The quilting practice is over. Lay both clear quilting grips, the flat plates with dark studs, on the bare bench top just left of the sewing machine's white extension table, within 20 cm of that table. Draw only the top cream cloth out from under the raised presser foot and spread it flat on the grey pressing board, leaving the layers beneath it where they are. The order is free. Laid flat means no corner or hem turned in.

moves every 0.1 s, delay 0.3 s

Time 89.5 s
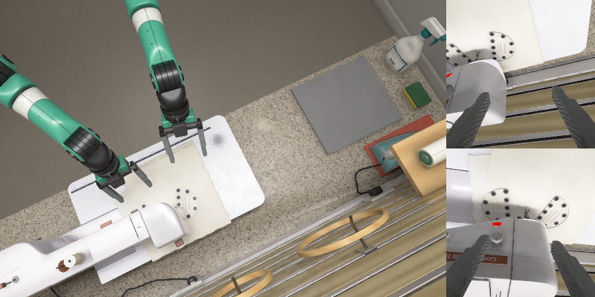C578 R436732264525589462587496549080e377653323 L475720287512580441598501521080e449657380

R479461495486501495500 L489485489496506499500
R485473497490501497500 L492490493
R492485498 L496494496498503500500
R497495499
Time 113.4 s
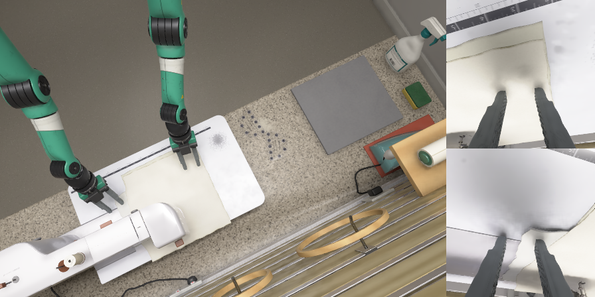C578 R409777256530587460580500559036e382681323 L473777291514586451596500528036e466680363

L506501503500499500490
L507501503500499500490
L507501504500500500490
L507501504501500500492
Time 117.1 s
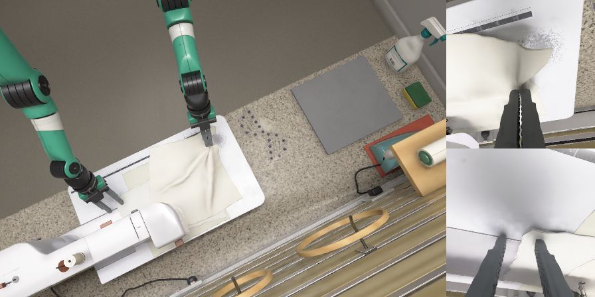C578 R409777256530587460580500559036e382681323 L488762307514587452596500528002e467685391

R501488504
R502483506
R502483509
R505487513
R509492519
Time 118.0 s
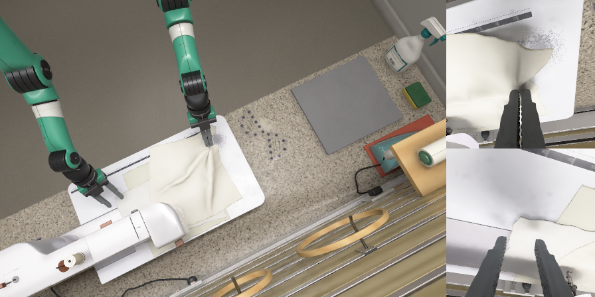C578 R411771261529587460580500559036e380683334 L488762307514587452596500528002e467685391

R532498552499497498500
R534498554499497498500
R535499555499496498500
R535499555499496498500
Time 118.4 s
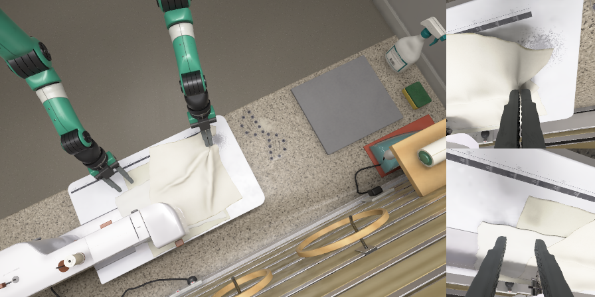C578 R419770275531586460579501562036e378685345 L488762307514587452596500528002e467685391

R534499552499496498500
R531499549499496498500
R528499543
R523500536500497498500
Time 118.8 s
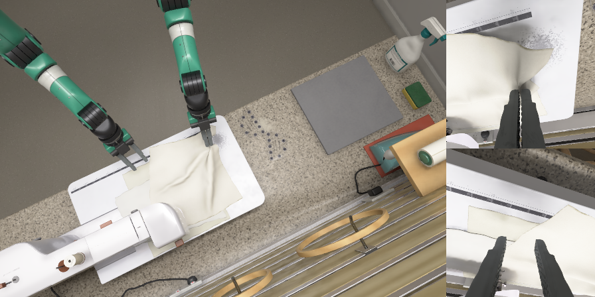C578 R431769293533585459577501564036e371684352 L488762307514587452596500528002e467685391

R516500523500498499500
R508501512
hold
hold
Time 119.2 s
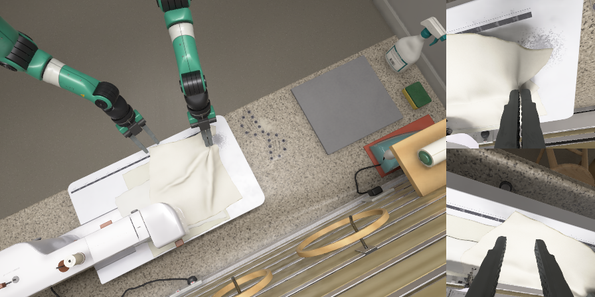C578 R440769307536584459574500567036e369684350 L488762307514587452596500528002e467685391

hold
R500500500
hold
R501502497501503500500
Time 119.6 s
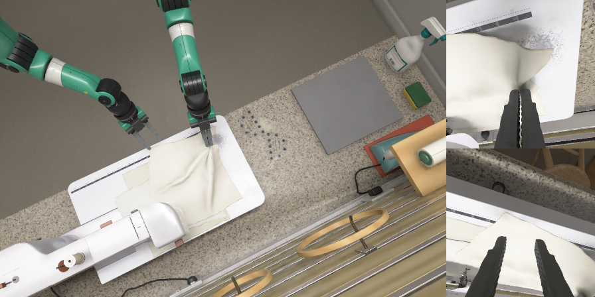C578 R441769309537584460574500567036e369684349 L488762307514587452596500528002e467685391

R502507492501509501500
R504511487502515502500
R506514485503518502500
R505514486503518502500
R504513488502515502500
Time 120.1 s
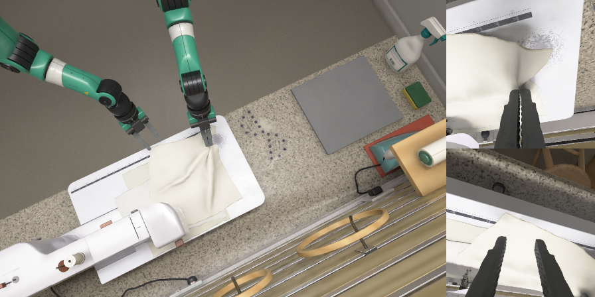C578 R441770308535584459576500565036e370684348 L488762307514587452596500528002e467685391

R503511492501510501500
R502509496
R500507499501502500500
R500506500
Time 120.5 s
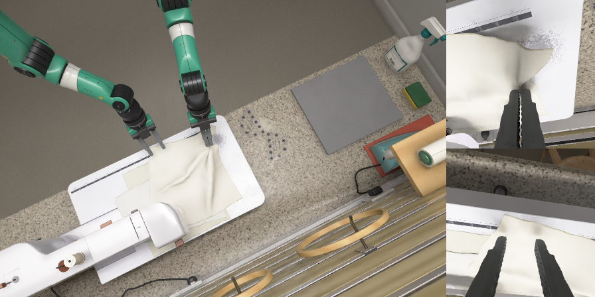C578 R443774303525586456588500548036e381684345 L488762307514587452596500528002e467685391

R500505500
R500504500
hold
hold
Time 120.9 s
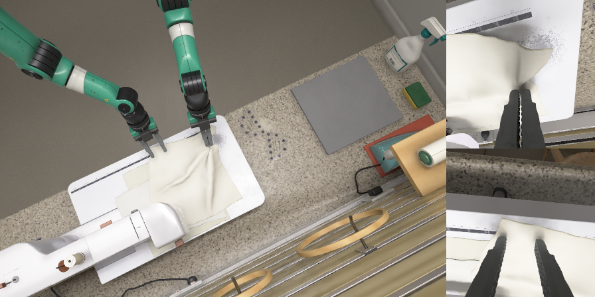C578 R443777302522587455590500544036e385684344 L488762307514587452596500528002e467685391

hold
R500502501500500500492
R500502501500500500490
R501502501500500500490
R502502502500500500490
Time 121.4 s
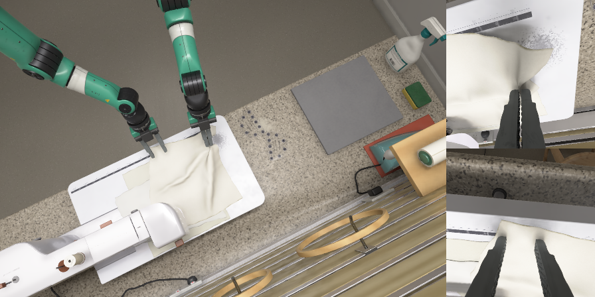C578 R443778302522587455590500544036e386684344 L488762307514587452596500528002e467685391

R502502502501500500490
R503502502501500500490
R503502502501500500490
R503502502
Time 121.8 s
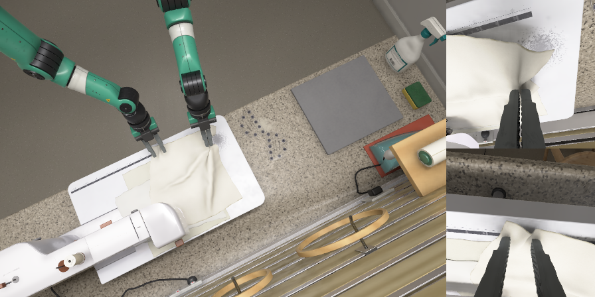C578 R444778303522586455590500544026e386684344 L488762307514587452596500528002e467685391

R502502502
R501502502
R500502502500500500491
R499502501500500500492
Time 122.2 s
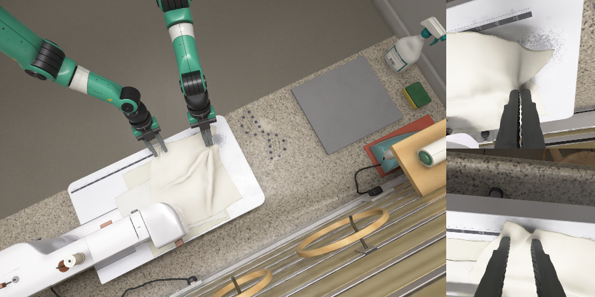C578 R445778303522587455590500544025e387684344 L488762307514587452596500528002e467685391

R499502501
R499502501501500500495
hold
hold
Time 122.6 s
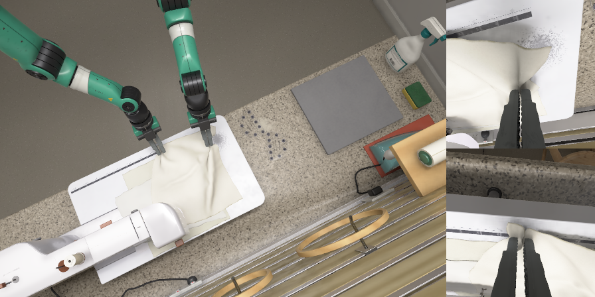C578 R445778303522586455590500544007e388684344 L488762307514587452596500528002e467685391

hold
R498489498499496500500 L501497501499501499500
R498476496498492500500 L502495502498501499500
R498462493497488499500 L503492504497502499500
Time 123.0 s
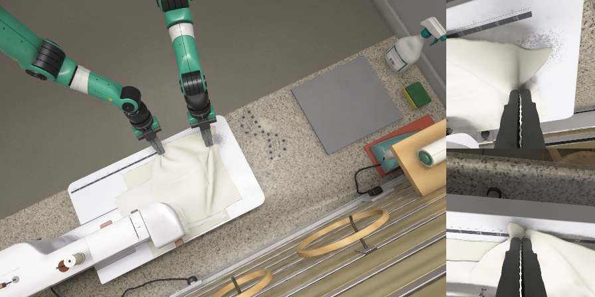C578 R445778303523586455590499544002e387684344 L488762307514587452596500528002e467685391

R499456493497486498500 L504491504496502499500
R499458493497487498500 L504491504
R499464494497489498500 L503493503497502499500
R500477495498493499500
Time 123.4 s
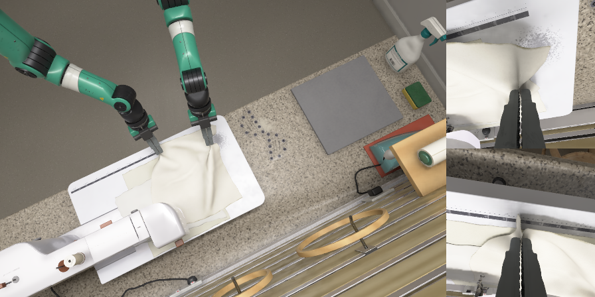C578 R445770302527586456585500552002e381684345 L489761308514586450596500527002e466685393

hold
hold
hold
hold
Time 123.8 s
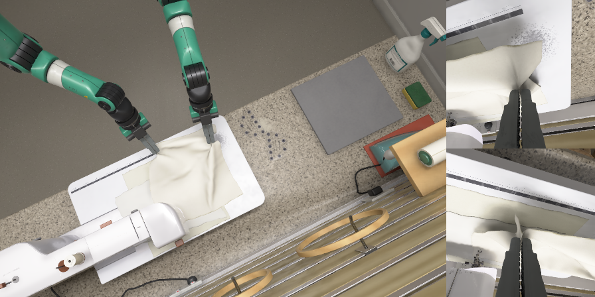C578 R444759300534584457579500562002e372684349 L490758309513584447597500524002e465684396

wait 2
R499488499497497498500 L499489501497502499500
R499475498495493496500 L498478502494504499500
R498463496493490494500 L497467504491505498500
R499458495493489493500 L496464504491506498500
R499457494493490493500 L496462503491506498500
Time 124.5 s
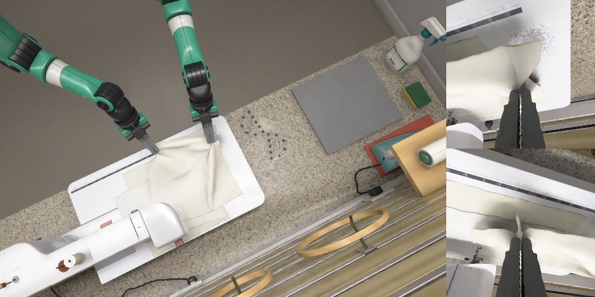C578 R445756300535583457577500563002e371684349 L490757309513583446597500523002e465684396

R499458494494491494500 L496462503492505499500
R498459494495491495500 L495462503493504499500
R498460493495492495500 L495462502493503499500
R498461493495493495500 L494464502494503499500
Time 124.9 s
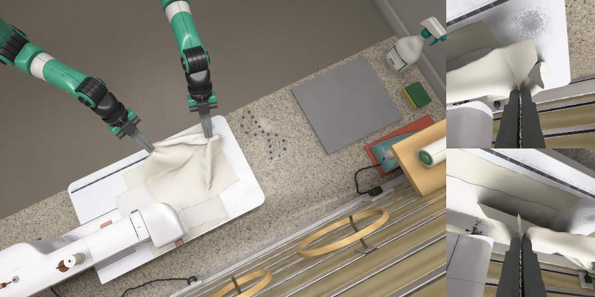C578 R444743298547577456569499572002e364683353 L488745310511577437599500517002e462683404

R498463493495494495500 L494466502495503499500
R498469495496495495500 L495471502495503499500
R498476496496496495500 L496477502496502500500
R499486497 L498486501497501500500
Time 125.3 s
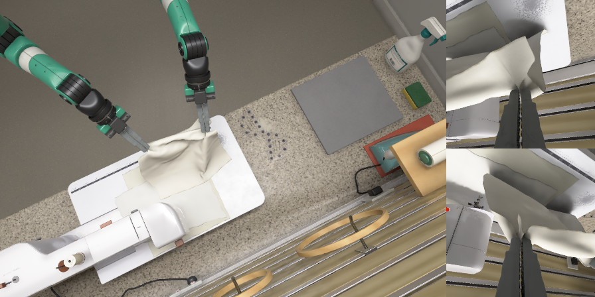C578 R443729296555571457562500578002e360682358 L486732311509572431599500513002e459682410

L499493500498500500500
R500498499
hold
hold
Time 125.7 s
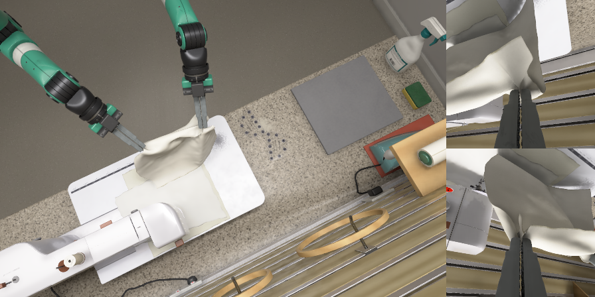C578 R443722295560567456559500581002e360681362 L485725312508569428599500511002e458681413

B500501500
B500503500
B500509500
B500516500
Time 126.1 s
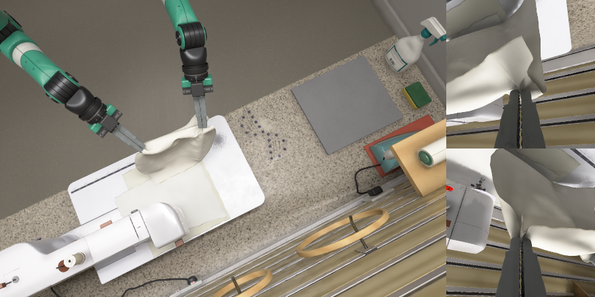C578 R443721295560567456559500581002e360681362 L485724312508568427599500511002e457680413

B500523500
B500529500
B500536500
B500542500
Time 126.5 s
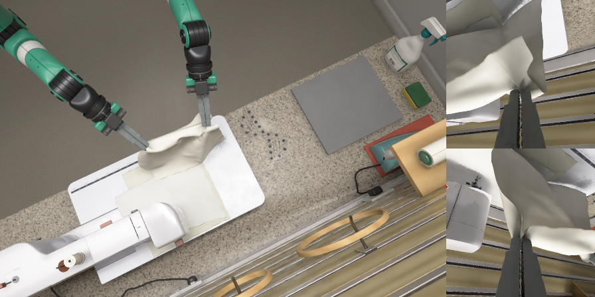C578 R447721297560567456559500581002e362681363 L489724314508568427599500511002e460680414

B500548500
B500554500
B500559500
B500563500
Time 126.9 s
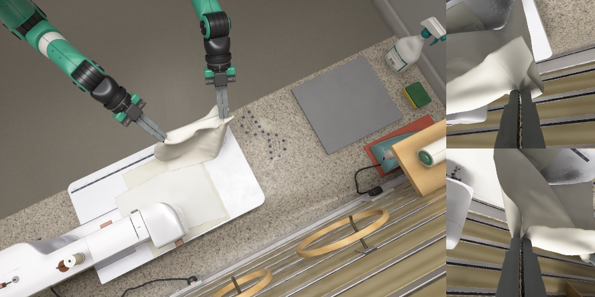C578 R460721303560567456559500581002e375681369 L502724320508568427599500511002e473680421

B499567501
B499570501
B499573500
B500576500
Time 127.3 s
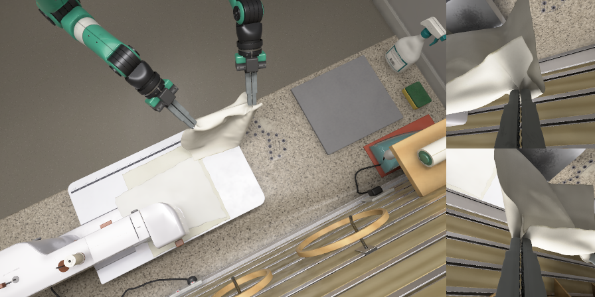C578 R482721314560567456559500581002e396681379 L524724331508568427599500511002e493680431

B500578500
B500579500
B500578500
B500578500
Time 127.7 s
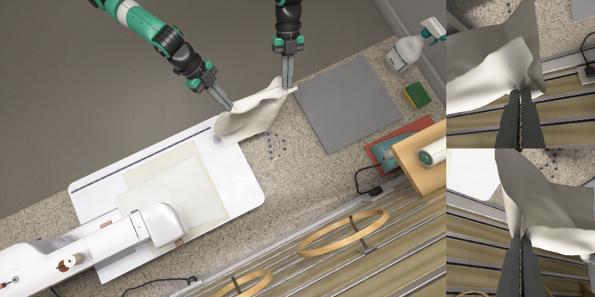C578 R508721327560567456559500581002e422681392 L551724344508568427599500511002e520680444

R500500500 B499578500
B499576500
B499574501
B500571501
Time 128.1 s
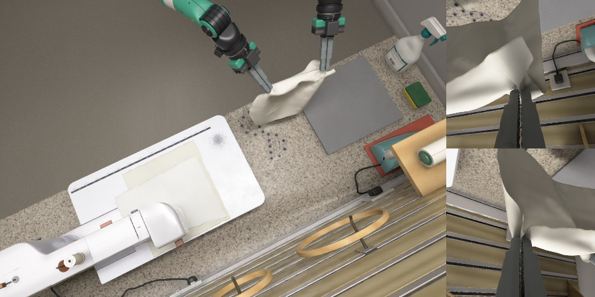C578 R537721341560567456559500581002e450681406 L579724358508568427599500511002e548680458

B500568500
B500564500
B500559500
B500554500
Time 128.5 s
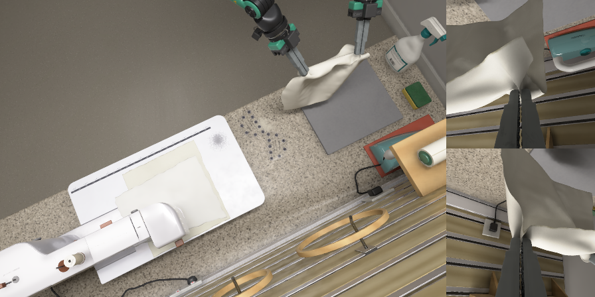C578 R564721355560567457558500581002e477681419 L606724372508568427599500512002e575680471

B500549500
B500543500
B500537500
B500531500
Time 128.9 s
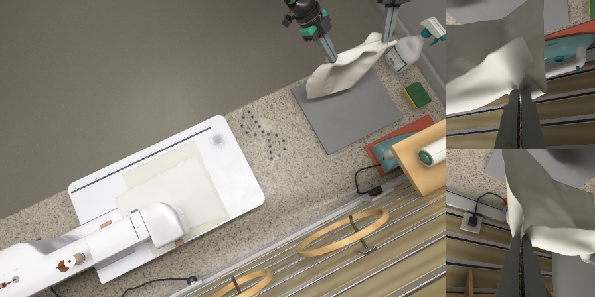C578 R585721365560567456558500581002e499681430 L627724382508568427599500511002e597680482

B499524500
B499517500
B500510500
hold
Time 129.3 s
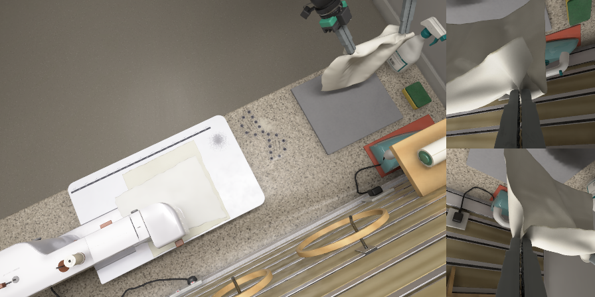C578 R598721371560567456558500581002e513681437 L640724388508568427599500511002e611680489

hold
hold
hold
hold
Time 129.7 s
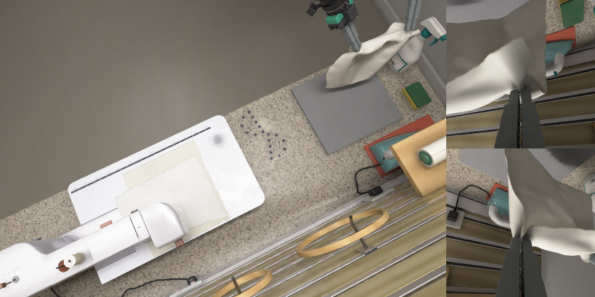C578 R601721373560567456558500581002e518681439 L643724390508568427599500511002e615680491

R500500488 L499501488
R500501475499499499500 L499503475
R504501461499499498500 L503504462499501500500
R509502455498499498500 L507505457
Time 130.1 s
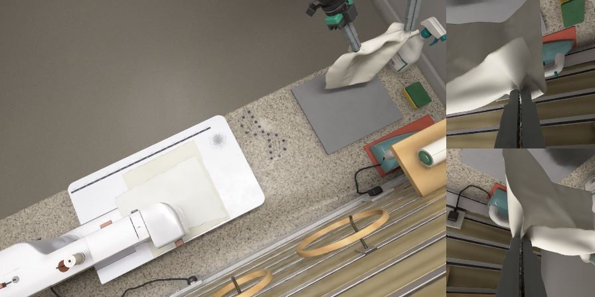C578 R601721373560567456558500581002e517681439 L643724390508568427599500511002e615680491

R513502452498500498500 L511505455
R515502449498500498500 L513506452500500500500
R515502446499500498500 L514506449501500500500
R515502444499499498500 L515507448502500500500
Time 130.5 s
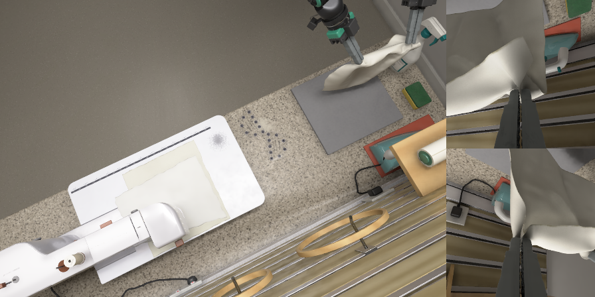C578 R603722361562565456557500582002e525683436 L644726378508568427599500511002e620683483

R516502444 L515506447503500500500
R516502445500499501500 L514506448
R515502447 L513506450502500500500
R514502450502499503500 L513506453
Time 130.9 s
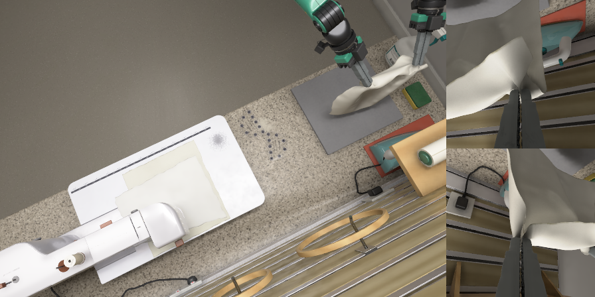C578 R608723342564563456557500582002e536685423 L649728361508568427599500511002e625685466

R512502455502500504500 L512505457501500500500
R512502460502500504500 L511505462
R510501467502500504500 L509504469
R508501474503500504500 L507503476501500500500
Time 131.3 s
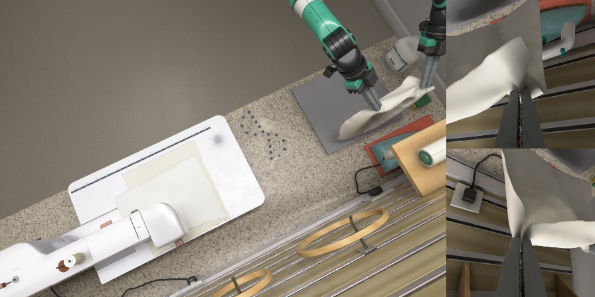C578 R613724325564564457556500583002e544682407 L654731344508570429599500511002e631681448

R504500483 L504502485
hold
hold
hold
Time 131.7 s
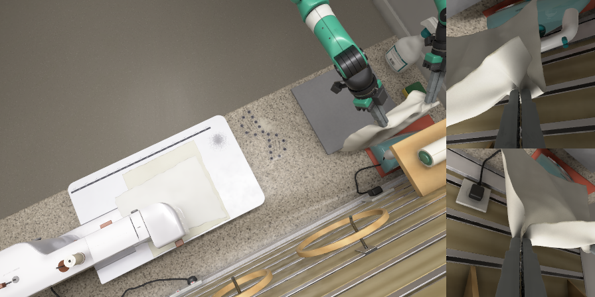C578 R617724314561568459556500583002e551676393 L657732333508571430599500511002e635676435

hold
hold
hold
hold
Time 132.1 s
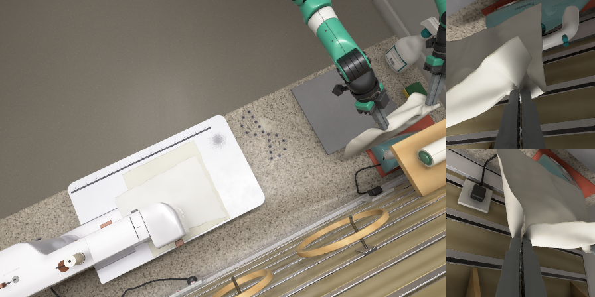C578 R617724312560569460556500583002e552675391 L657732332508571430599500511002e635675433

L499500499
hold
hold
hold
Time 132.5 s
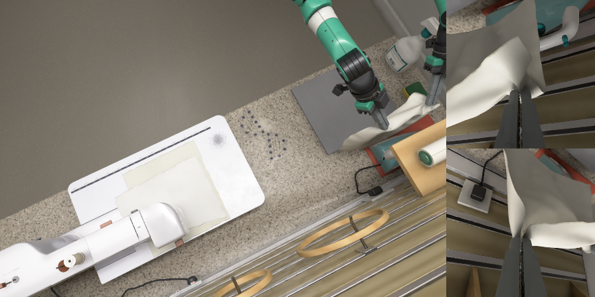C578 R617724312560569460556500583002e552675391 L657732332508571430599500511002e635675433

hold
R500502500 L500501500
R500508500e500508500 L500508500e500509501
R500517500e500518500 L500517500e500518500
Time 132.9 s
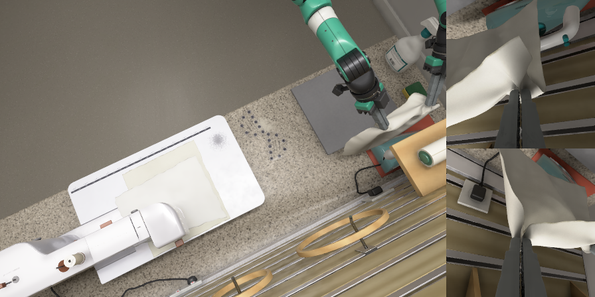C578 R617724312560569460556500583002e552675391 L657732332508571430599500511002e635675432

R500526500e500526500 L500526500e500526500
R500529500e500528500 L500529500e500528500
R500527500e500528500 L500527500e500528500
R500519500e500522500 L500520500e500523501
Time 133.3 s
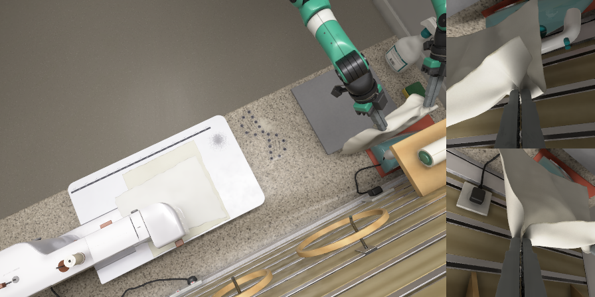C578 R617728312560569460556500583002e552677391 L657736332508571430599500511002e635677432

R500510500
hold
hold
hold
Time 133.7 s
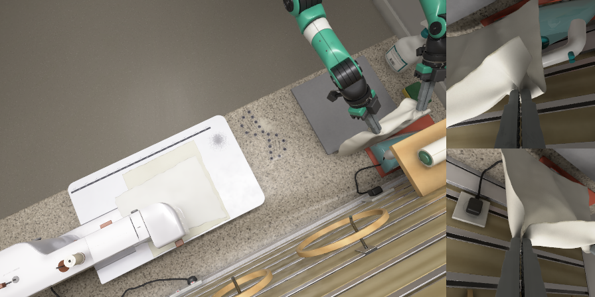C578 R617736312560569460556500583002e552686391 L657744332508571430599500511002e635686432

hold
R497508506501499501500 L498506506501500500500
R494516512501499503500 L496512513502499500500
R490525520502499504500 L492519520503499501500
R488528524503500505500 L490521524504500501500
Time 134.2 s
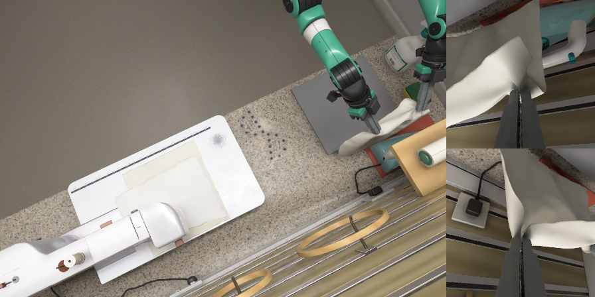C578 R617737312560569460556500583002e552687391 L657744332508571430599500511002e635687432

R486530527504500505500 L489522525505500501500
R486530528504500506500 L488521526507500500500
R486531531504500507500 L488521527507500501500
R486532533505500508500 L488520528508500501500
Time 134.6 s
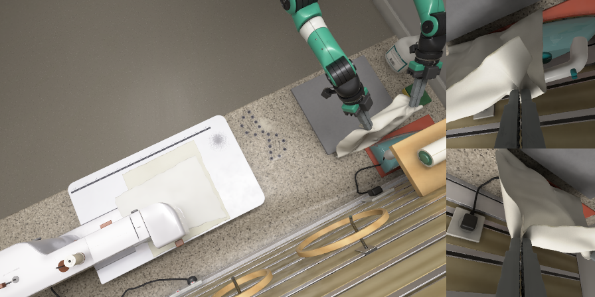C578 R614744319557573462555500583002e550689394 L654750338507573432599500511002e634689436

R486533535505500508500 L488521531509500501500
R485534537506500508500 L487521532509500501500
R484535541506500508500 L486524534510500501500
R482536545506501508500 L485526537510500501500
